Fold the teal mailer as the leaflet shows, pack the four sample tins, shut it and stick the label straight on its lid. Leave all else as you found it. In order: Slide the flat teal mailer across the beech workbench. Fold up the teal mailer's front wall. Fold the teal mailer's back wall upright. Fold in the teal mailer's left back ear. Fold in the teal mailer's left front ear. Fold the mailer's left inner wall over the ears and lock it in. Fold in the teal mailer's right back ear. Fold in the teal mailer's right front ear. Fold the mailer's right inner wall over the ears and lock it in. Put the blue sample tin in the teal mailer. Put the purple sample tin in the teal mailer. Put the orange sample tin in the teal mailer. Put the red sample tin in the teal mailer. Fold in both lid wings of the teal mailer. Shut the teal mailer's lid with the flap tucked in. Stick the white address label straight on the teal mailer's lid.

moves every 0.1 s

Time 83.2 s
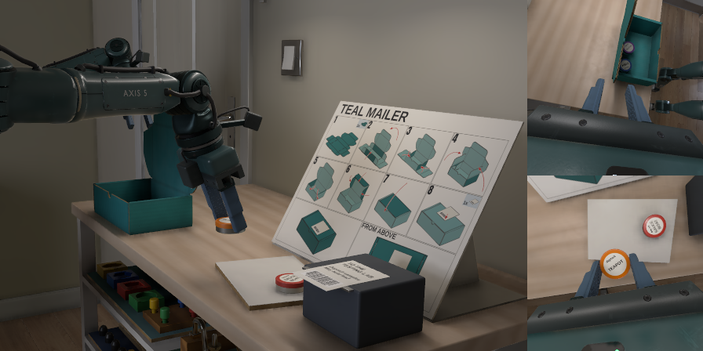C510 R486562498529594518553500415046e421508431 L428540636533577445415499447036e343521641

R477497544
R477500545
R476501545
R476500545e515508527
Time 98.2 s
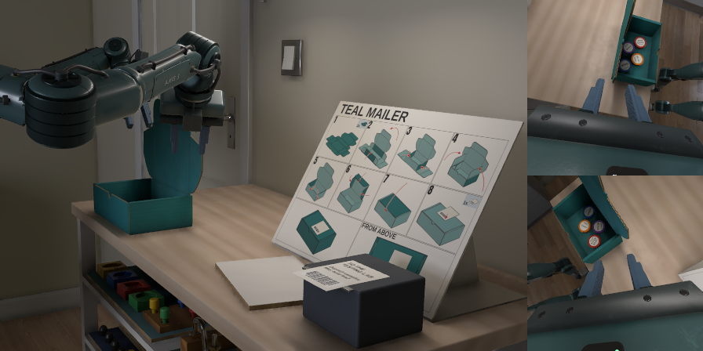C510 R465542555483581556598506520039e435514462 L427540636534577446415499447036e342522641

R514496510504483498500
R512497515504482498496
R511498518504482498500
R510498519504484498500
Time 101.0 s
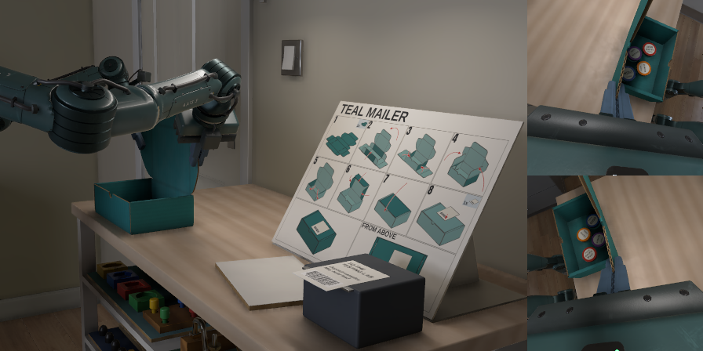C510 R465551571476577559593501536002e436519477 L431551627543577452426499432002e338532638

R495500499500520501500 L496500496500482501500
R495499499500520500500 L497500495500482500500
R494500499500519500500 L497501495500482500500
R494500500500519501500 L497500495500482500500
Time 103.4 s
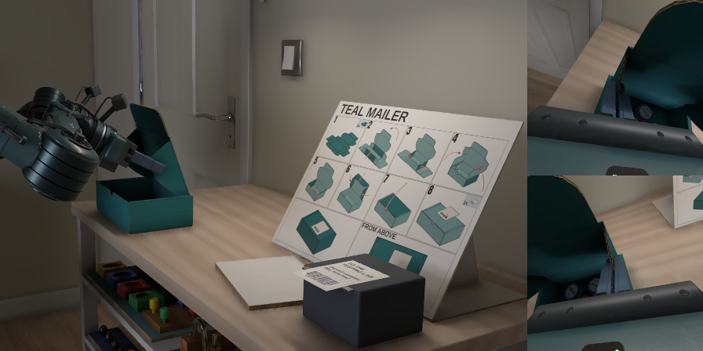C510 R449555572580544541544505410002e428537478 L426555612567552552563497422002e330555620

R496516495508498484500e491512487 L494510495507500488500e479508503
R497516495507497483500e492510488 L494511496508502488500
R498517496506497483500e491510490 L494511497509503488500
R499516496505497485500e492509492 L495511497509504489500
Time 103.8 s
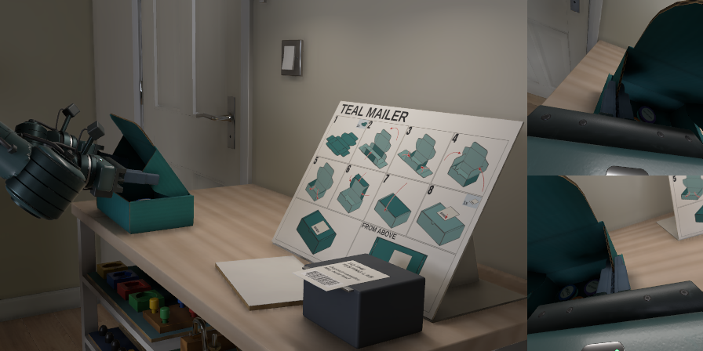C510 R446559571585516549549505413002e424542473 L423559611577528558561495421002e320558621

R500512497502498491500 L496511498510504489500
L496511498510504490500
L498505499507503492500
hold
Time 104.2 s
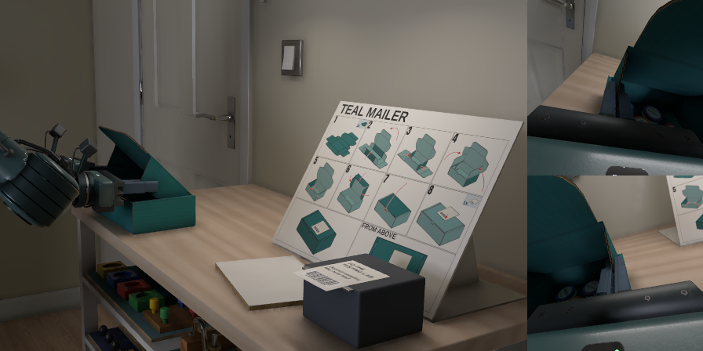C510 R446562570586505551551503414002e423543472 L422563610582511556556498417002e314559622

R500502500498500502500 L500501499
hold
hold
L500500500501500498514
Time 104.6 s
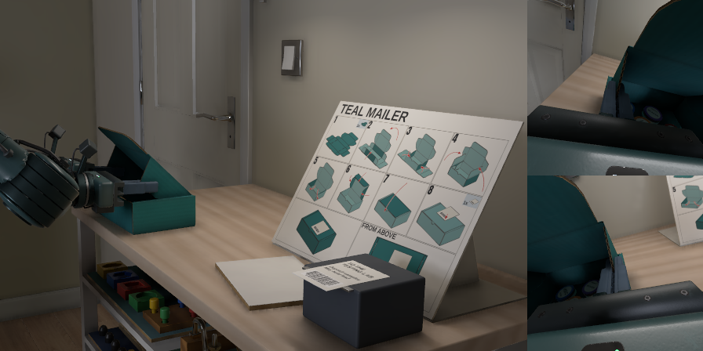C510 R446562570586505551551503414002e423543472 L422563610582510556556498417002e314559622

hold
hold
hold
L498500499501501500500
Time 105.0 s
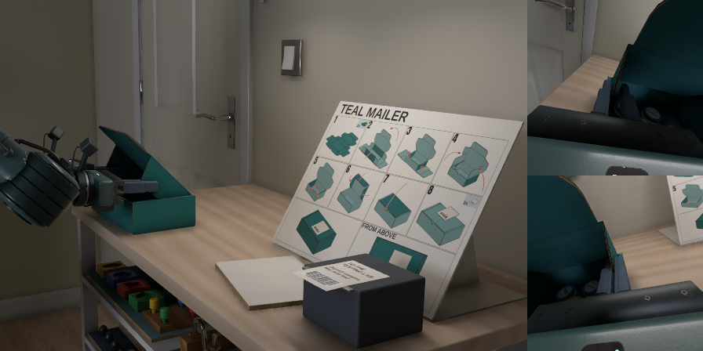C510 R446562570586507551551503414002e423543472 L422563610583508556556497417016e314559621

L483497492501501501500
L468494488501502503500
L471491496503505508500e479489518
L483490507505509513500
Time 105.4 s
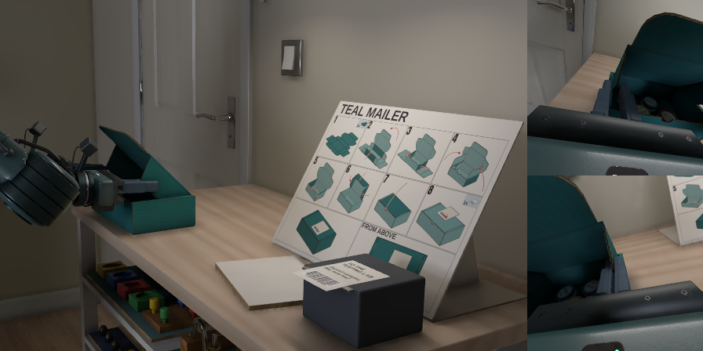C510 R446562570586507551551503414002e423543472 L412560607585512552552503415016e306558625

L491488513506511515500
L494485514506511515500
L498482512506510515500
L502481509506510515500
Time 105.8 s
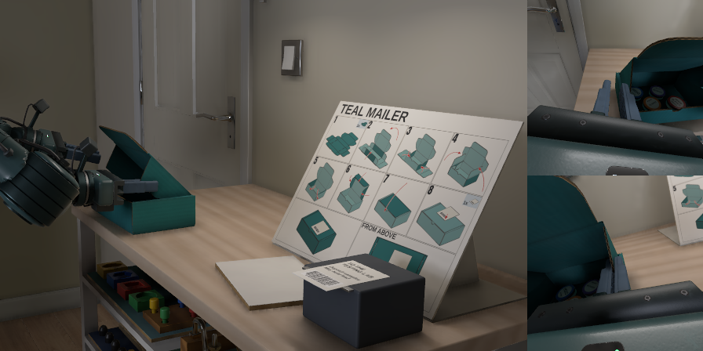C510 R446562570586507551551503414002e423543472 L409554612587528540535520409016e303546638

L505480507506511515500
L506479507506511515500
L507479506506511515500
L508480505505511515503
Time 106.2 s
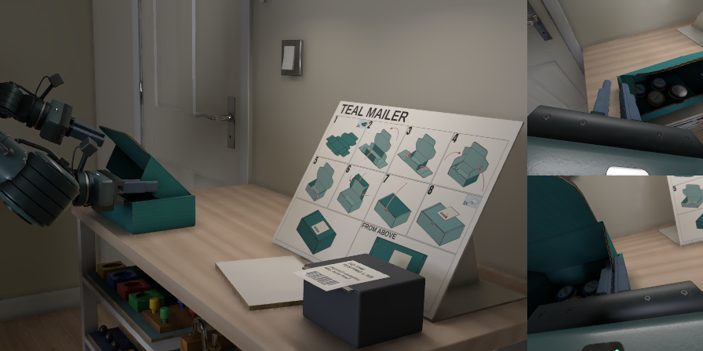C510 R446562570586507551551503414002e423543472 L411545615585544529513534407016e307533647

L509481503505510515500e519471513
L509482499506510515506
L511483494506511515500
L513485491505511515507
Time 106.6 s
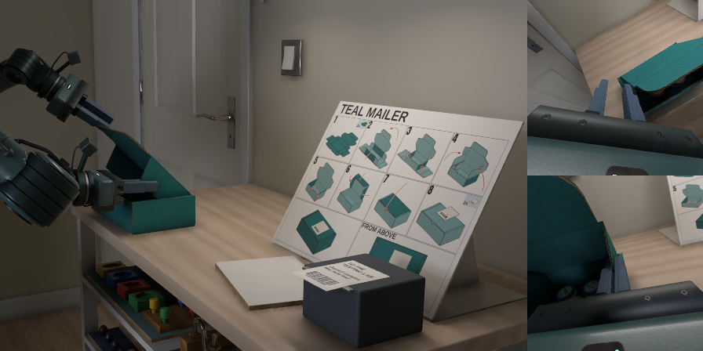C510 R446562570586507551551503414002e423543472 L415536615577560520490542410025e317522651

L514486488505511516500
L513488486506511516506
L513492485506511515500
L513496484506511514507
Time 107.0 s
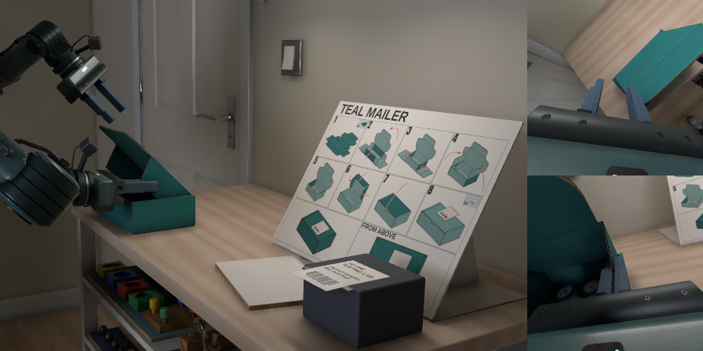C510 R446562570586507551551503414002e423543472 L421531609564576514465544417038e333514649

L512499482506510515500
L512501480506510515507
L512503479506511515500
L512503479505511515506
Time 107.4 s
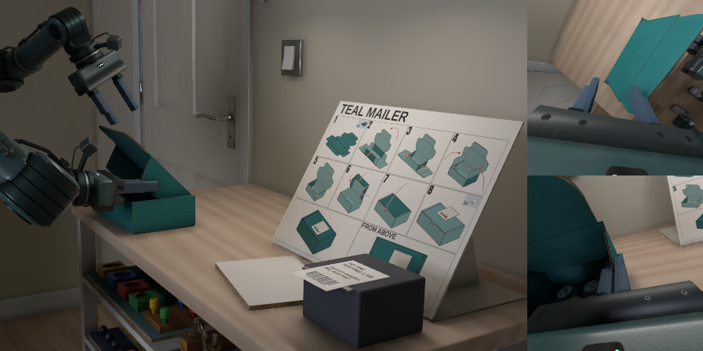C510 R446562570586507551551503414002e423543472 L427531601547588512442540429052e348508642

L512502480505510514500
L511502480506510514507
L511503479506511515500
L511503481505510514500
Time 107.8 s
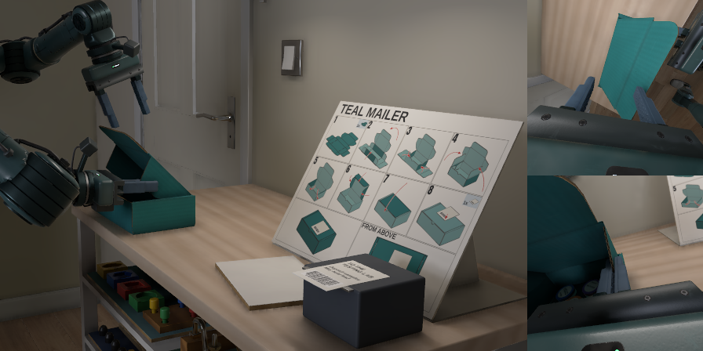C510 R446562570586507551551503414002e423543472 L432532592528595513424530443065e361502631

L507501489503506508500
hold
L500500500
hold
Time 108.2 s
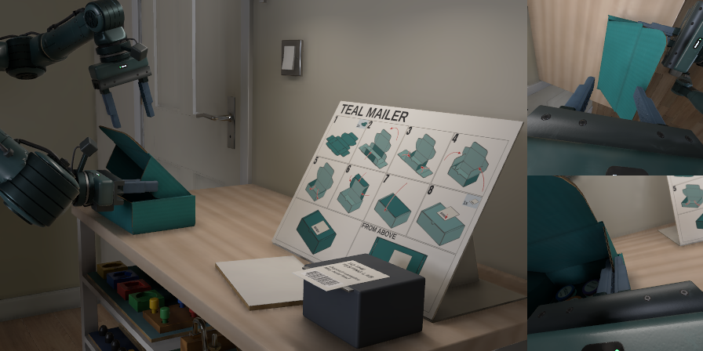C510 R446562570586507551551503414002e423543472 L433532589522597514419526448065e365500626

hold
hold
L501501501
hold
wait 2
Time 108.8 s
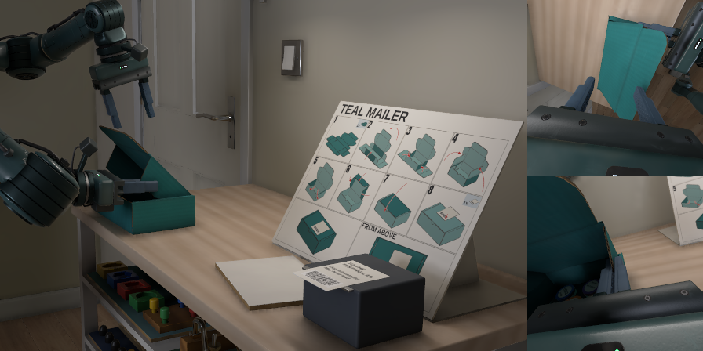C510 R446562570586507551551503414002e423543472 L434532589522597514419526448065e365500626

L497506499
L494511498
L493513497
L494514497
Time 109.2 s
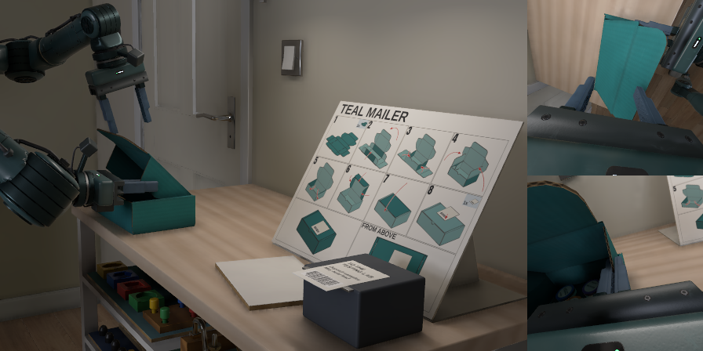C510 R446562570586506551551503414002e423543472 L432536588522597514419526448065e364503627

L494516497
L495518498
L497518499
L499518500
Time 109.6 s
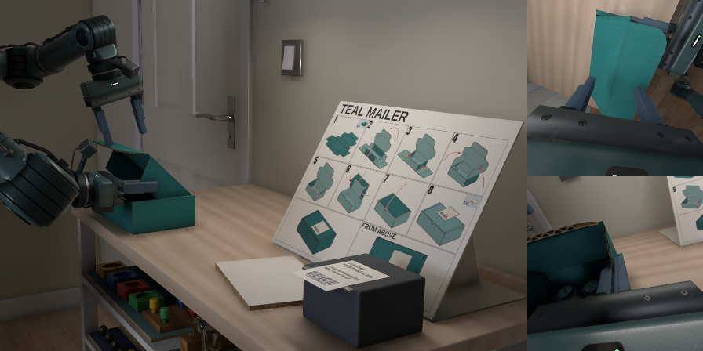C510 R446562570586506552551502414002e423543472 L429542586522597514419526448065e363506628

L501518502
L503518503501500500493
L504517503
L506516504501500500489
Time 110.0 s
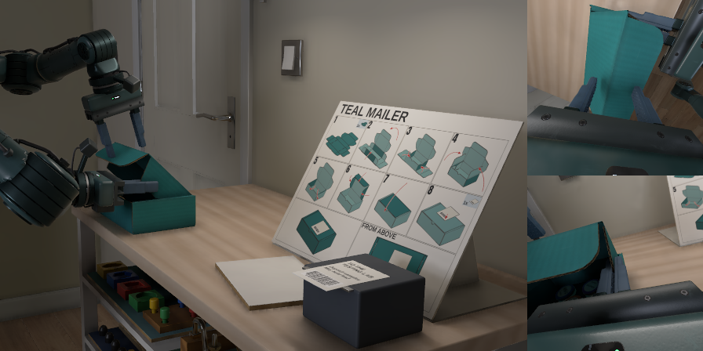C510 R446562570586506551551502414002e423543472 L430548587522597514419526448058e362509628

L507516505
L509514505500500499488
L509512505502500496500
L509510506505500492490e497502503
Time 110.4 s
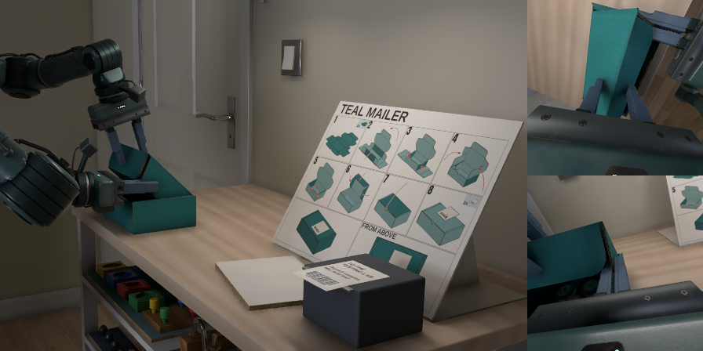C510 R447562570586506551551502414002e423543472 L433552588524596515419528448040e362511627

L509509506507500489490e496501505
L509508506508499487500
L505507504506499491497
hold
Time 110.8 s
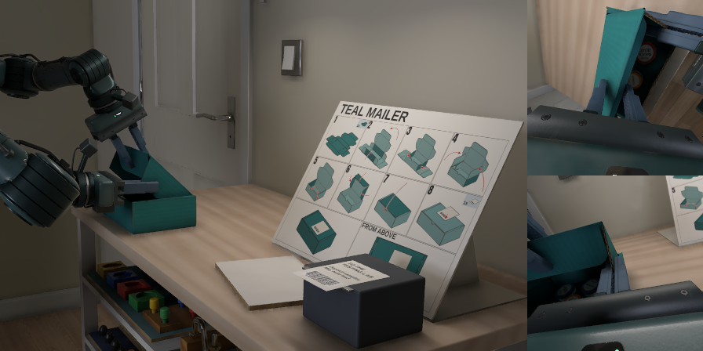C510 R447562570586506550551501414002e423543472 L435554590539589525425546452028e361511629

hold
hold
R499501500500499503514
hold
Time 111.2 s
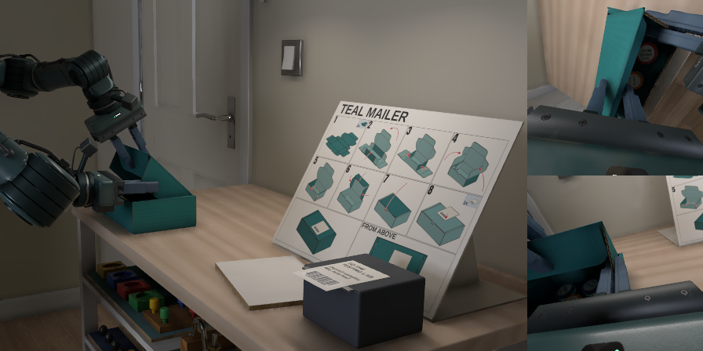C510 R446562570586507551551502414007e423543472 L435554590539588525425547453028e361512629

hold
hold
R492499493
R475497481
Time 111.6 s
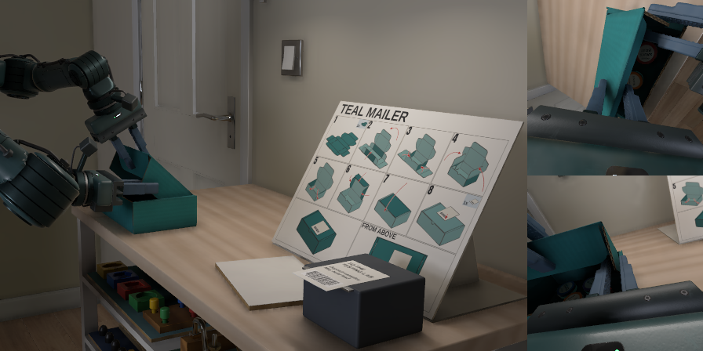C510 R445562569585509551551503414016e423543471 L436554590539589525425546452028e361512629

R473496467e494499474 L501506501502501498500
R491496456e498487461 L500510501505503492500
R503497462e499484464 L499513500507503488500
R504499481e499491482 L497514499507501488500
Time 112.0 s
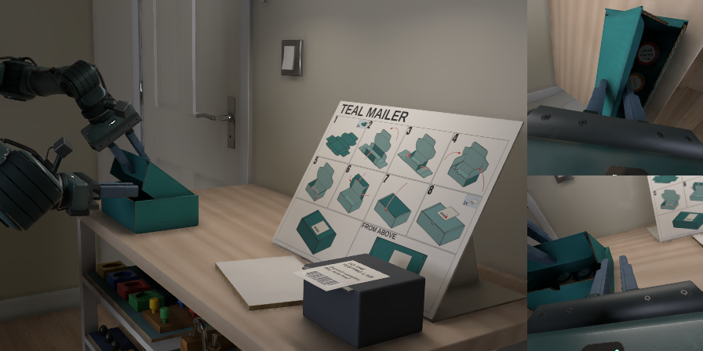C510 R439560553585509551551503414016e421540457 L435557590549582530429557458028e359514631

L496513498506500490500
L497513499504500492500
L497513499503500495500
L498514499502500498500
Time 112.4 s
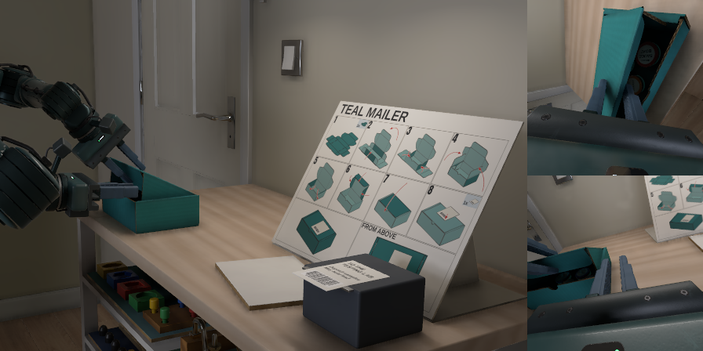C510 R439560551585509551551503414016e421539456 L434561589559572535438569463028e357517631

L497512499499500503507
L495508498494500510500
L494504497492500515513
L494503497491500517500
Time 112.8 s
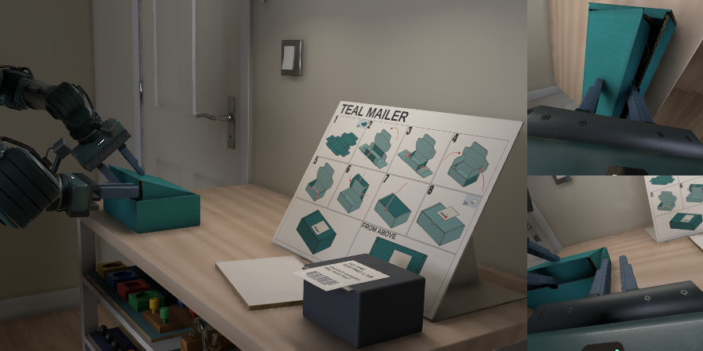C510 R439560552585509551551503414016e421539456 L432564588550581530430559459045e357518630

L494502496491500516515
L492503495491500516500
L492505495491500515510
L493510496492500513500
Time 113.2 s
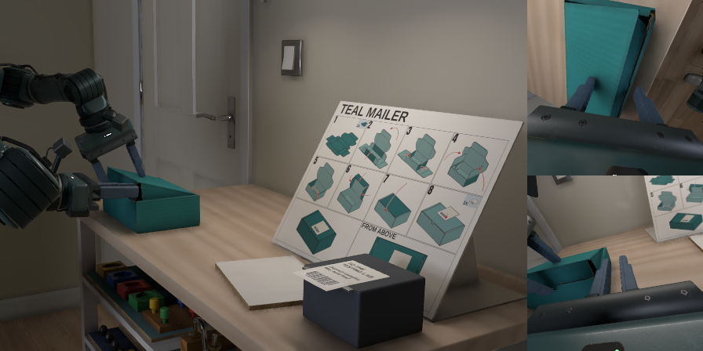C510 R439560552585509551551503414016e421539456 L429565586530594518419535452065e359517629

L495513497495500509500
L497515498
L499514499
L500512500
